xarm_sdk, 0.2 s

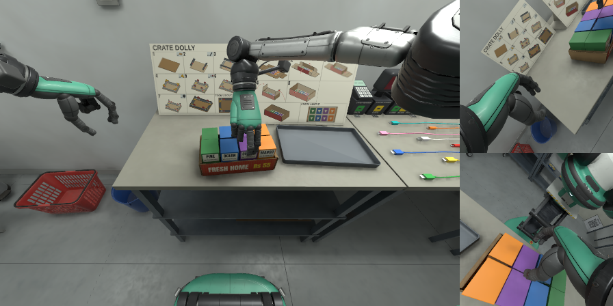R 489 -55 128, 6 1 -100, -99 -9 -6, 69, tips 16 4 124, 24 87 126, 6 88 125, -10 40 66, -22 39 60. L 488 341 187, 0 0 -100, -90 44 0, 42, tips 15 -19 124, 24 -75 125, 7 -75 125, -10 -40 66, -21 -39 59. Base. Head 0 38. Camera 158 0 436, 67 0 -74, 0 -100 0
right.set_servo_cartesian([489.3, -55.0, 127.9, -176.6, 0.0, -84.7])
right.set_gripper_position(610)
right.move_thumb(15.5, 3.7, 124.2)
right.move_index(23.8, 87.5, 125.5)
right.move_middle(6.3, 87.9, 125.3)
right.move_ring(-9.6, 39.9, 65.6)
right.move_little(-21.6, 38.9, 59.5)
left.set_servo_cartesian([487.9, 341.0, 186.8, 180.0, -0.2, -116.0])
left.set_gripper_position(370)
left.move_thumb(14.9, -18.5, 124.2)
left.move_index(23.9, -75.2, 125.2)
left.move_middle(6.6, -75.3, 125.2)
left.move_ring(-10.0, -40.0, 66.3)
left.move_little(-21.4, -39.3, 59.4)
base.move(0.0, 0.0, 0.0)
head.move(0.1, 38.0)

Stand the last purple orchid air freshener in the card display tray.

right.set_servo_cartesian([487.7, -69.8, 157.4, -180.0, 0.1, -93.6])
right.set_gripper_position(609)
right.move_thumb(15.3, 4.2, 125.2)
right.move_index(23.7, 87.7, 125.5)
right.move_middle(6.2, 88.0, 125.3)
right.move_ring(-9.6, 40.0, 65.5)
right.move_little(-21.4, 39.0, 59.3)
left.set_servo_cartesian([487.7, 341.2, 186.9, 180.0, -0.2, -116.0])
left.move_thumb(15.0, -18.4, 124.2)
left.move_index(23.8, -75.4, 125.2)
left.move_middle(6.5, -75.4, 125.2)
left.move_ring(-10.1, -39.8, 65.7)
left.move_little(-20.8, -38.9, 59.0)
